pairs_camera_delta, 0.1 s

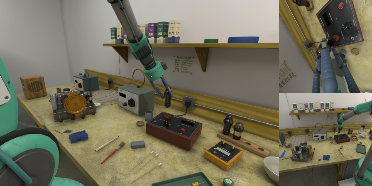R 162 4 860, 52 72 46, -31 66 -68, 51. Camera 505, 0 -95 -31

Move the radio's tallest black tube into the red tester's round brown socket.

position x=+5 y=+1 z=+9 rotation rx=+0.3 ry=-0.1 rz=-0.4 grip=-14
